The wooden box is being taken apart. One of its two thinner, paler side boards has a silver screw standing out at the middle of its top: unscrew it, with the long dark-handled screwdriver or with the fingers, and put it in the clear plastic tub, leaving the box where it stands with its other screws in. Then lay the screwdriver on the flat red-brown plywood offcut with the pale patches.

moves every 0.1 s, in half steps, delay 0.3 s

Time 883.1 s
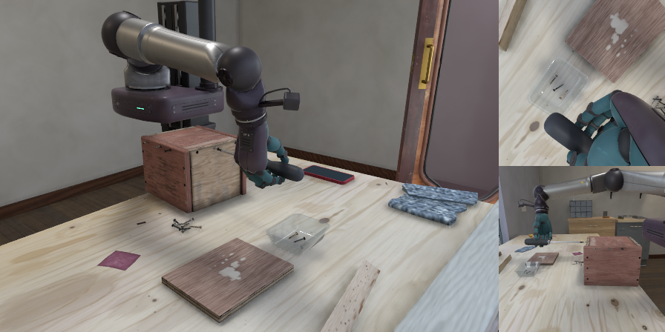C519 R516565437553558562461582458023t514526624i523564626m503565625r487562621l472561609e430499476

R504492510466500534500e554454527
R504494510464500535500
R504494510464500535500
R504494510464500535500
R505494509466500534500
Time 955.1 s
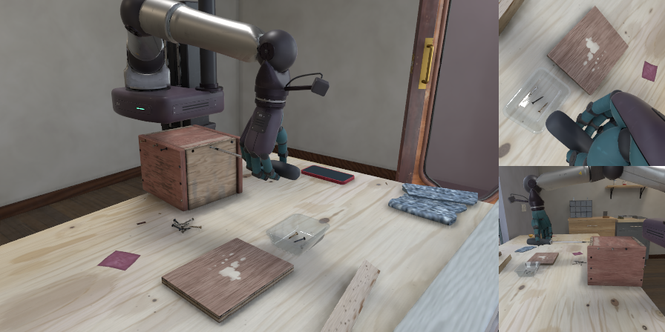C519 R514565439531580551446559440022t516527624i523564625m504565624r487561621l472561609e440488480

R494504500533500465500
R494506500534500466500
R496506501534500463500
R494506503534500463500
R494506503533500465500
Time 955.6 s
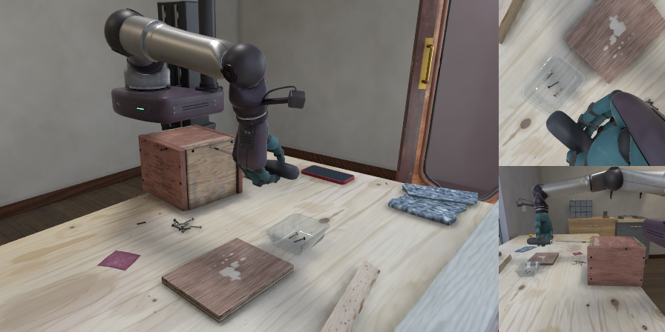C519 R514565438549552570467585460022t515527624i521564625m504564624r487561621l472561609e431501475

R496506504533500468500
R498504504522500477500
hold
hold
hold
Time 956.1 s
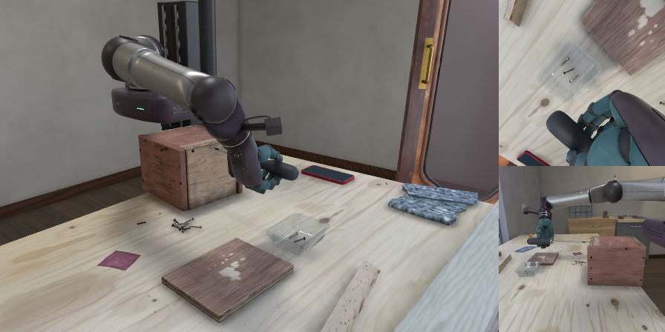C519 R514565438558523578488597480022t515527624i521564625m504564624r487561621l472561609e429512474

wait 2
R503498506500498503500
R504496507489498512500
R504494507479500524500
R503490506469500531500e503436503
R501490504466500534500e508432506
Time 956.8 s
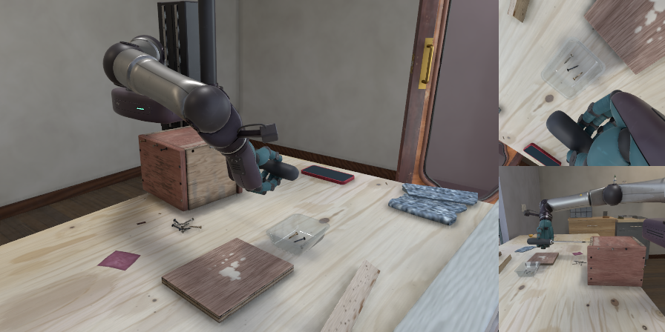C519 R514565438559519578491598483022t515527624i521564625m504564624r487561621l472561609e430516474

R503490506464500535500e517430509
R504492507464500535500
R503492506464500535500
R504492507466500534500
R504490507466500534500
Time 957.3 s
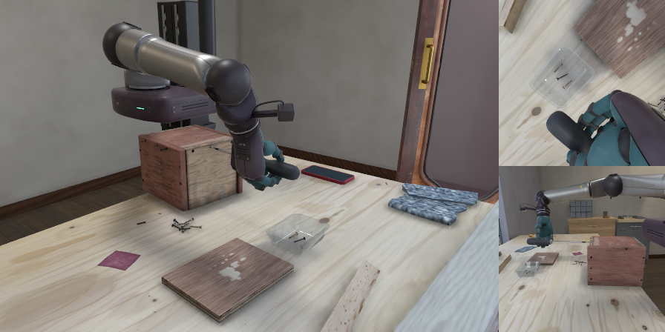C519 R515565439551548571470588462022t515527624i521564625m504565624r487561621l472561609e431501475

R504492507466500534500
R504492507466500534500
R504492507466500537500
R505492509466500537500
R505494509464500535500
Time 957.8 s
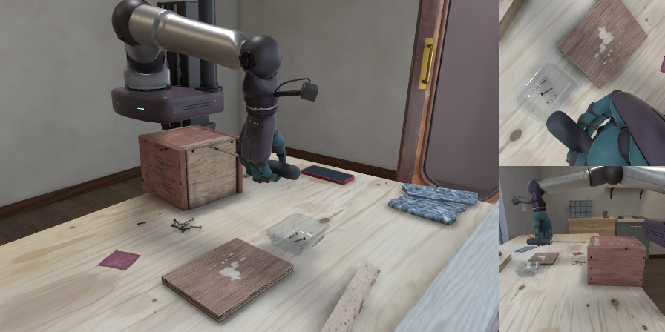C519 R515565439537573558452568445022t515527624i521564625m504564624r487561621l472561609e436492478

R505494509466500534500
R505494509466500534500
R505494509466500534500
R507496510466500534500
R505498509466500534500t500535486i499478491
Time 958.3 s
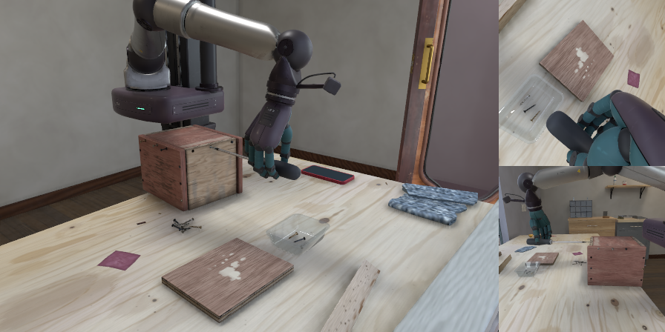C519 R515565439515592537438538431022t515527624i521564625m504564624r487561621l472561609e447485484

R505498509466500534500
R505498509464500535500
R505500509466500537500
R505500509466500537500
R505500509466500534500
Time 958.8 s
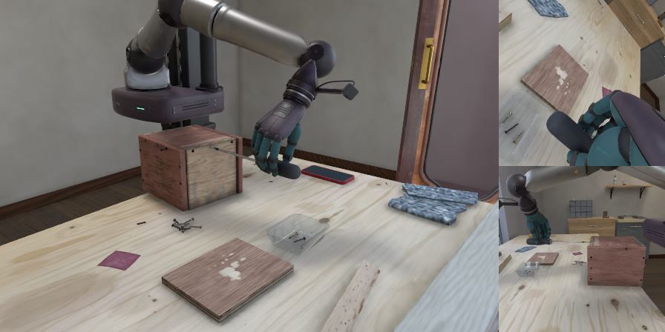C519 R515565439491599513433504426022t514527624i519564625m504565624r487561621l472561609e460484490

R504500510466500534500
R502500509466500534500
R502502509466500534500
R501502507467500532500
R501502507478500523500
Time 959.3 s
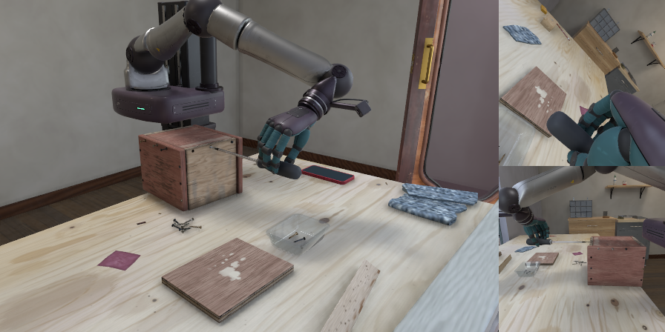C519 R516565439466593488437468430022t514527624i519564625m504565624r487561621l472561609e473489498

hold
R497500503496500504500
hold
hold
R494498500511500488500
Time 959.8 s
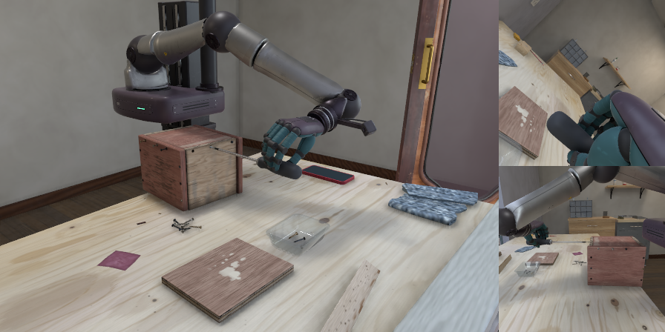C519 R516565440449581471446443438022t514527624i519564625m504564624r487561621l472561609e482498504

R492496497522500477500
R490494495533500468500e455448471
R490494495536500465500
R492494497534500463500
R492494497534500463500
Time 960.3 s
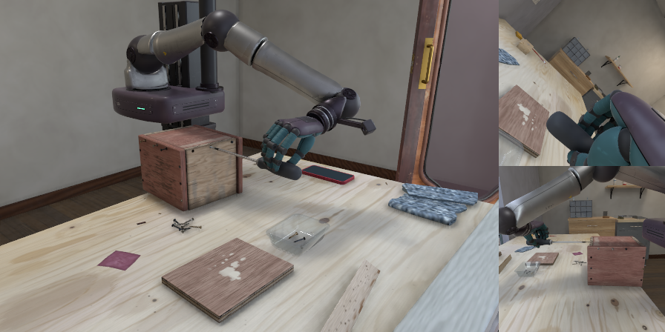C519 R516565439454586476442451435022t514527624i519564625m504564624r487561621l472561609e478493501

R492494497534500463500
R492496497536500465500
R492498497534500463500
R492498497534500463500
R492496497534500463500
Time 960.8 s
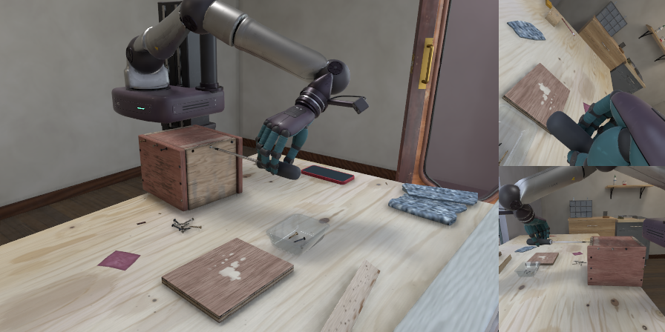C519 R515565439475597497434481427022t514527624i519564625m504564624r487561621l472561609e469486495

R493498498534500463500
R493498498536500465500
R493500498534500463500
R492500497534500463500
R492502497534500463500
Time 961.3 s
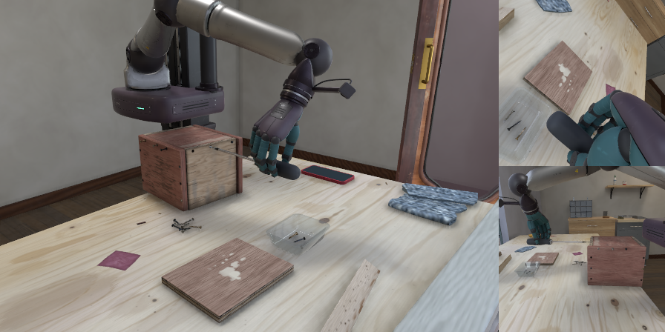C519 R515565439500598521434516427022t514527624i519564625m504564624r487561621l472561609e455483488

R492502497534500463500
R493502498534500463500
R493502498534500463500
R494502500534500463500
R494502500534500463500i501478492m501490496
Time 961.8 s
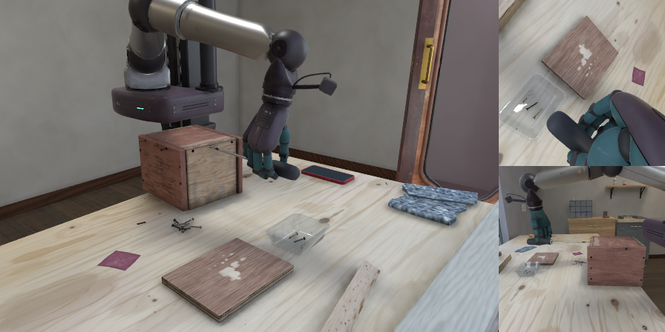C519 R515565439526584547443553437022t514527624i519564625m504564624r487561621l472561609e440488480

R494502500534500463500
R494504500534500463500
R494504500534500463500
R494506500534500463500
R496504501534500463500
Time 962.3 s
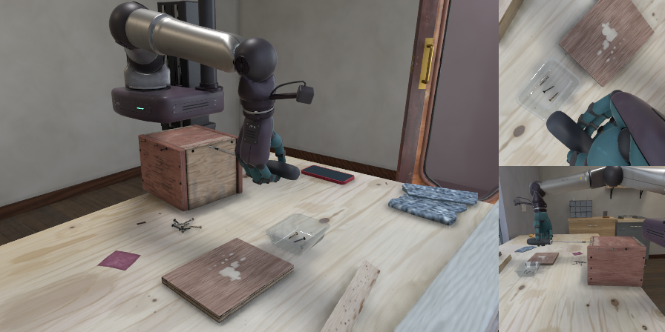C519 R514565439545561565460579454022t515527624i522564626m505565625r487561621l472561609e432498476

R496506501534500463500
R496504501531500466500
R497504503521500476500
hold
hold
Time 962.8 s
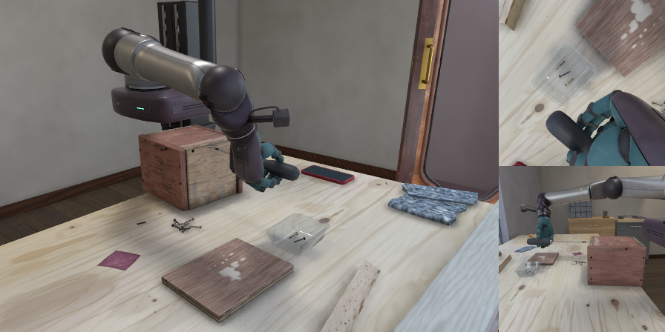C519 R514566438556532576481595474022t515527624i522564626m505565625r487561621l472561609e430510474

hold
R498498504500500500500
hold
hold
R510498493
R521498481497500503500
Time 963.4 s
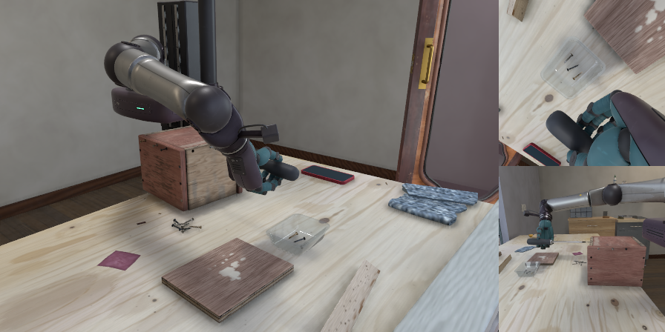C519 R514566438559519579491598484022t515527624i522564626m505565625r487561621l472561609e430515474

R531498475490500509500
R532494476482500516500t503535486r500494498
R528490483473500524500
R522488488470498530500
R520492498467494532500
R521496508466488531500
